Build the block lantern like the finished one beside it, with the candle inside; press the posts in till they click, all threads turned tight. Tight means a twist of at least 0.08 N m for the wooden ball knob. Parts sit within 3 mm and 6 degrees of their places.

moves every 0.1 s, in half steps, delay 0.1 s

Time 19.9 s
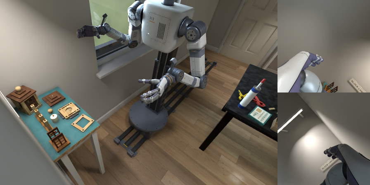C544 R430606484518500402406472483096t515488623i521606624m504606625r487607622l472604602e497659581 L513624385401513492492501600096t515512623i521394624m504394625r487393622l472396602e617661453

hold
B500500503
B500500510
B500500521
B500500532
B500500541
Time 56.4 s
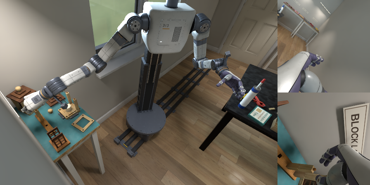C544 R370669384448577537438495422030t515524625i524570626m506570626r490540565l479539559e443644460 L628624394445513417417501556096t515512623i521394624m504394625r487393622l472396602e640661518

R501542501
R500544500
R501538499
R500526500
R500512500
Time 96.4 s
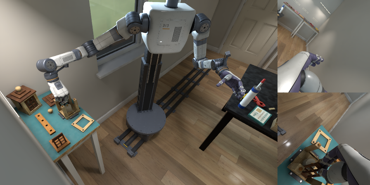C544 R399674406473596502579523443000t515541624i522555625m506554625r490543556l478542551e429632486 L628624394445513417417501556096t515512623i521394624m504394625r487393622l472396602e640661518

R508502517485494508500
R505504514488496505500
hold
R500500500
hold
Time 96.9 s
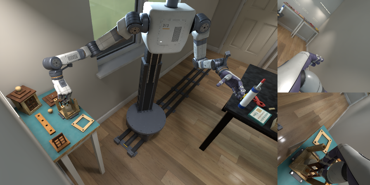C544 R400675409469595492580522443000t515541624i522555625m506554625r490543556l478542551e432636492 L628624394445513417417501556096t515512623i521394624m504394625r487393622l472396602e640661518

hold
R494500508490500492500
R486498518482502484500
R479500522480502478500
R478502520480500478500
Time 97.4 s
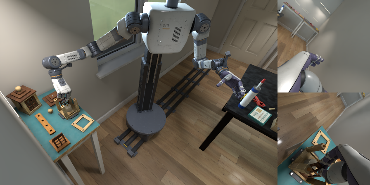C544 R399675410474596487580514442000t515541624i522555625m506554625r490543556l478542551e433637494 L628624394445513418417501556096t515512623i521394624m504394625r487393622l472396602e640661518

R479504516481498479500
R484504515484498482500
R488504511489500488500
R493504507493500493500
R496502504
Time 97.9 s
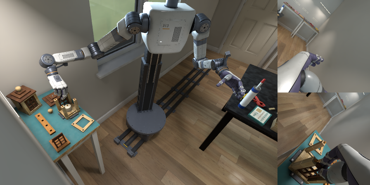C544 R395676413490596473581493442000t515541624i522555625m506554625r490543556l478542551e435639493 L628624394445513418417501556096t515512623i521394624m504394625r487393622l472396602e640661518

hold
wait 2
Rt502522491i499489496m499489495
Rt501500500i500499500m500499500
Rt500498500i500502500m500502500
Rt500497499i500504499m500504499
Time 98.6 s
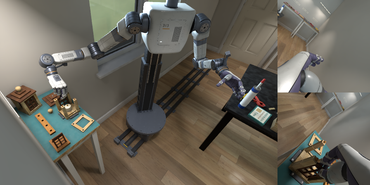C544 R395676414491596472581491442001t515539625i523556626m506555626r490543556l478542551e435639493 L628624394445513417417501556096t515512623i521394624m504394625r487393622l472396602e640661518

Rt500498499i500504499
Ri499503500
Rt500497500i500500501r500499502l500499501
Ri501498501r500497503l500500503
Ri501498500r500498506l500499503
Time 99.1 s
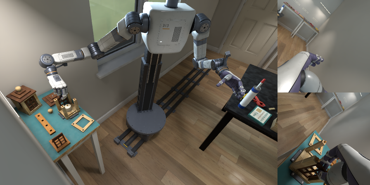C544 R395676414491596472581491442008t515536624i522560626m506558625r490542557l478541552e435639493 L628624394445513417417501556096t515512623i521394624m504394625r487393622l472396602e640661518

Rt500500501r500499504l501498506
Rr500500503
Rt500495500i500506500m500506500r500500502
Rr500500502l500500502
Rt500495500r500500502
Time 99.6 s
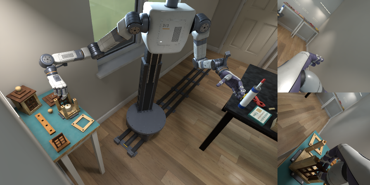C544 R395676414491596472581491442013t515533624i523561625m506561625r490540563l479539558e435639493 L628624394445513417417501556096t515512623i521394624m504394625r487393622l472396602e640661518

Rr500500502
R500498500r500500502
R500482500r500500502
R500464500
R500446497
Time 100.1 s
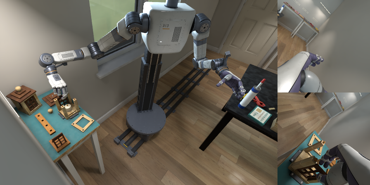C544 R395674414491596472581491442020t515529625i523564625m506564625r490540566l478539559e435639493 L628624394445513417417501556096t515512623i521394624m504394625r487393622l472396602e640661518

R502438493
R506452473500502500500
R512470451
R519486420
R525496399500502500500
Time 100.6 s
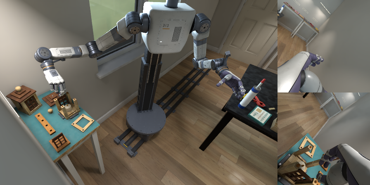C544 R396662407491596472580491441020t515529625i523564625m506564625r490540566l478539559e432636491 L628624394445513417417501555096t515512623i521394624m504394625r487393622l472396602e640661518

R528500388500504500500
R530500387500504500500
R530500387501504501500
R528500388
R528500388500504500500
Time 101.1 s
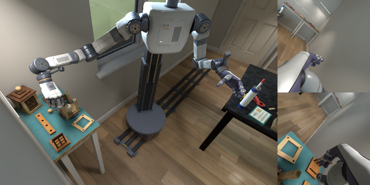C544 R404662380490596474579492439020t515529625i523564625m506564625r490540566l478539559e429632473 L628624394445513417417501555096t515512623i521394624m504394625r487393622l472396602e640661518

R528500388
R526502392499504501500
R525504399
R521516425499502501500
R515528451
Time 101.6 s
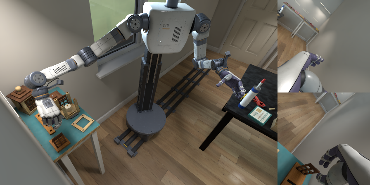C544 R410663353489596474577492437020t515529625i523564625m506564625r490540566l478539559e432626451 L628624394445513417417501555096t515512623i521394624m504394625r487393622l472396602e639661518

R507538475
R502540487
R502528496
R501512499
hold
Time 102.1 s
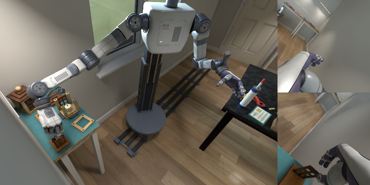C544 R412671348488596474577492437020t515529625i523564625m506564625r490540566l478539559e436626443 L628624394445513417417501555096t515512623i521394624m504394625r487393622l472396602e640661518

hold
R499516501500502500500
R497532500
R500536500
R500528500
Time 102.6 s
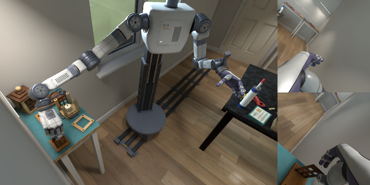C544 R411675348488596474577492436020t515529625i523564625m506564625r490540566l478539559e437627443 L628624394445513417417501556096t515512623i521394624m504394625r487393622l472396602e640661518

R500516500
R500506500
hold
hold
hold
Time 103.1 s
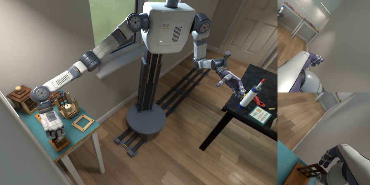C544 R411678348488596474577492436020t515529625i523564625m506564625r490540566l478539559e438628442 L628624394445513417417501556096t515512623i521394624m504394625r487393622l472396602e640661518

Rt500506500i500495500m500496501
hold
Rt500506500i500495500m500495500
Rt500505500i500495500m500494500
Rt500505500i500495500m500494500
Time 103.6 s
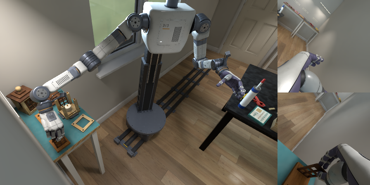C544 R411678348488596474577492436009t515535625i523559625m506560626r490540566l478539559e438628442 L628624394445513417417501556096t515512623i521394624m504394625r487393622l472396602e640661518

Rt500505500i500495500m500495500
Rt500506500i500494500m500494500
Rt501509496i499496498m500496497
Rt503526488i497488494m499489493r500500497l501500498
Rt506540477i496482490m498482488
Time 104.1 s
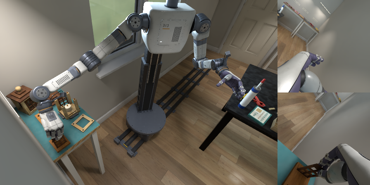C544 R411677348488596474577492436001t515538625i524554626m506555626r490540566l478539559e438628442 L628624394445513417417501556096t515512623i521394624m504394625r487393622l472396602e640661518

R500492500t507541475i496479489m498480488r500500497l501501497
R500474500i497478489r500500497
R500456503t507539476r500500497l501500498
R501448504t506539476r500500497l500500498
R501456518r500500497l500500498
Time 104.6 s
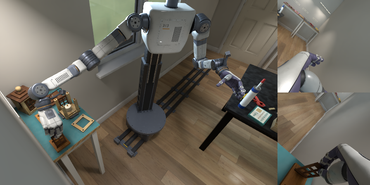C544 R412672349488596474577492436000t516541624i523554625m507554625r490540561l479540555e437627443 L628624394445513417417501556096t515512623i521394624m504394625r487393622l472396602e640661518

R502474541
R504492570r500501497l500501498
R505498595
R506500611500498500500
R507500615t505539476r500501499l500501498
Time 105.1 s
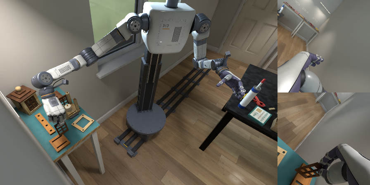C544 R412667364488596474577492436000t516541624i523554625m507554625r490541557l478541552e432631459 L628624394445513418417501556096t515512623i521394624m504394625r487393622l472396602e640661518

R506502614
R507502612
R506504602501498499500r499501499
R504506585
R501514558
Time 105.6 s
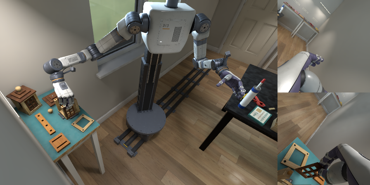C544 R414667391488596473577492437000t515541624i523554625m507554625r490542556l478542551e433638485 L628624394445513418417501556096t515512623i521394624m504394625r487393622l472396602e640661518

R501526531
R502526511
hold
R500504500
hold
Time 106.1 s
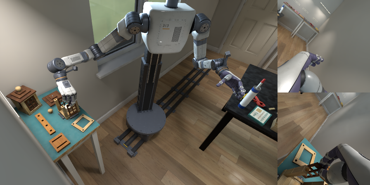C544 R414671397488596474578492437000t515541624i523554625m507554625r490542556l478542551e436641492 L628624394445513418417501556096t515512623i521394624m504394625r487393622l472396602e640661518

hold
hold
hold
hold
hold
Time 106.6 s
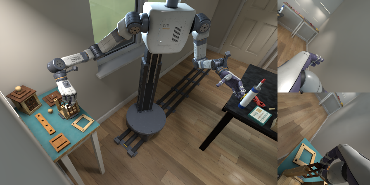C544 R414671397488596474578492437000t515541624i523554625m507554625r490542556l478542551e436641492 L628624394445513417417501556096t515512623i521394624m504394625r487393622l472396602e640661518

R496502504499500499500
R493502507496498498500
R493504507500498500500
R494502503507500505500
R496502498515500511500
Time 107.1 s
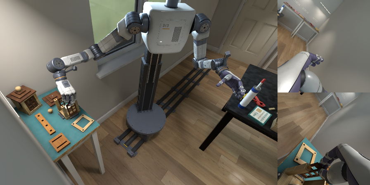C544 R413672398489596473578492438000t515541624i523554625m507554625r490542556l478542551e437641492 L628624394445513417417501556096t515512623i521394624m504394625r487393622l472396602e640661518

R499502493521502514500
R502502485525502513500
R505502479528504513500
R505502479525504510500t504538477r500501500
R507504480521504508500e476470471
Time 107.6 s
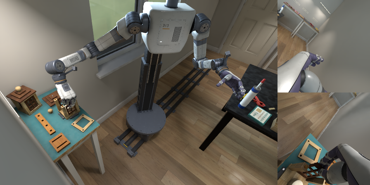C544 R413672396478597493577513437000t515541624i523554625m507554625r490542556l478542551e431635488 L628624394445513417417501555096t515512623i521394624m504394625r487393622l472396602e640661518

R503502489513502505500
hold
hold
hold
R503502497
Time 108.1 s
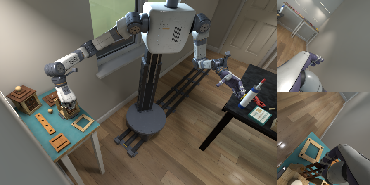C544 R413673394475597500575520437000t515541624i523554625m507554625r490543556l478542551e428631483 L628624394445513417417501556096t515512623i521394624m504394625r487393622l472396602e640662518

R504504496497500500500
R504504496
R503504497
R502502496
R499504496
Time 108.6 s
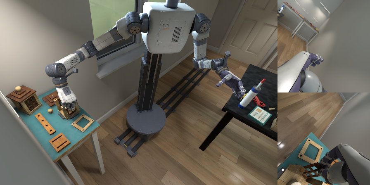C544 R414674394475597499575519437000t515541624i523554625m507554625r490543556l478542551e428631483 L628624394445513417417501556096t515512623i521394624m504394625r487393622l472396602e640662518

hold
R500504500499500501500
R503504503496498504500
R505506509493496507500
R508504515488496508500
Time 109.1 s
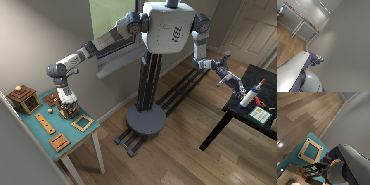C544 R414674393473596497576519437000t515541624i523554625m507555625r490543556l478542551e428632484 L628624394445513417417501556096t515512623i521394624m504394625r487393622l472396602e640662518

R508504517485496508500
R506502513488496505500
hold
R500502500
hold
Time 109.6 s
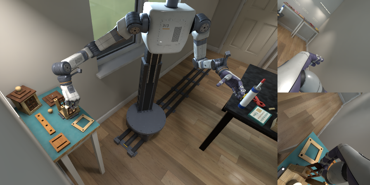C544 R415675396469594488577517438000t515541624i523554625m507555625r490543556l478542551e431635490 L628624394445513417417501556096t515512623i521394624m504394625r487393622l472396602e640662518

hold
R492498510492500491500
R484498518481502482500
R479500522477502478500
R478504520480500478500
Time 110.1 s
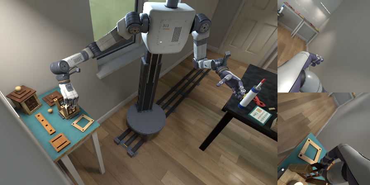C544 R413675398477595481577506436000t515541624i523554625m507555625r490543556l478542551e433637492 L628624394445513418417501556096t515512623i521394624m504394625r487393622l472396602e640662518

R481504517483498481500
R484504515484500482500
R488504511489500488500
R490504507493500493500
hold
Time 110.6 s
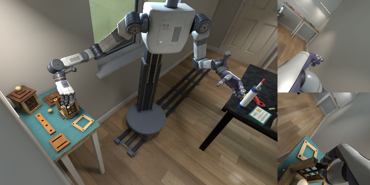C544 R410676401491595469577487437000t515541624i523554625m507555625r490543556l478542551e437641495 L628624394445513418417501556096t515512623i521394624m504394625r487393622l472396602e640662518

R500502500499500499500
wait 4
Rt503530485i497484492m498484491
Rt501511496i499494498m499494497
Rt500499500i500501500m500501500
Rt500497500i500503500m500503500
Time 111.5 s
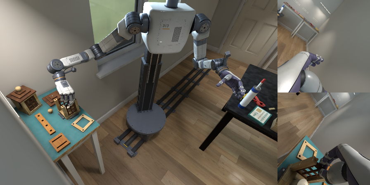C544 R409676401492594468577485437000t515540624i524554625m507555625r490543556l478542551e438642495 L628624394445513417417501556096t515512623i521394624m504394625r487393622l472396602e640662518

Ri500503500m500503500
Ri499502500
hold
Rt500499500r500499502l500499503
Rt500498500r500498506
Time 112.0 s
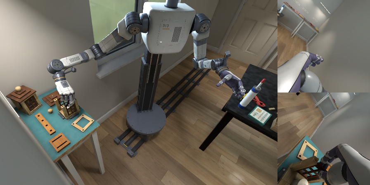C544 R409676401492594468577485437005t515537624i523558626m507558625r490543556l478542551e438642495 L628624394445513417417501556096t515512623i521394624m504394625r487393622l472396602e640662518

Ri501500500r500499505l501498506
Rl501499503
Rr500500502
Rt500488501i500512500m499512500r500500502l500500502
Rt500476501i500521500m499523500r500500502
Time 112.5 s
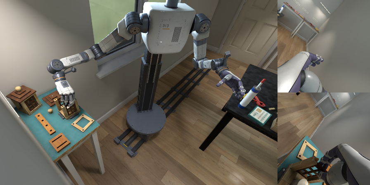C544 R409676401492594468577485437008t515535624i524558626m507559626r490541562l478540556e438642495 L628624394445513417417501556096t515512623i521394624m504394625r487393622l472396602e640662518

Rt500466500i500530500m500531500r500500502
Rt500466499i500534500m500535500r500500502l500500502
Rt500474498i500526499m500527499
Rt500485498r500499501
Ri500506498m500505499r500499501l501499501
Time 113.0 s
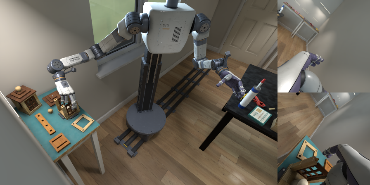C544 R409676401492594468577485437096t515491624i524602625m506604626r490541565l478540559e438642495 L628624394445513417417501556096t515512623i521394624m504394625r487393622l472396602e640662518

hold
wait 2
R500490500
R500474500
R500458500
R501448499501500499500
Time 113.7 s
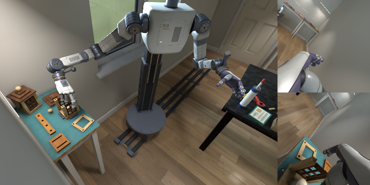C544 R409674401492594468577485437096t515488623i524604625m506606625r490540566l479539560e437641495 L628624394445513417417501556096t515512623i521394624m504394625r487393622l472396602e640662518

R512452489504498499500
R528466477511494498500
R547484460519490497500
R565494444524486494500
R572510437527484494500
